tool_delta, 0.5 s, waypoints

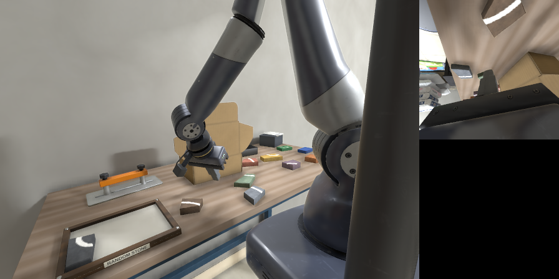R 7 236 554, 27 82 50, -88 0 47, 0. Base. Camera 322, -1 21 98, 100 5 0

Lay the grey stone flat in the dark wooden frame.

R483457507506501510553
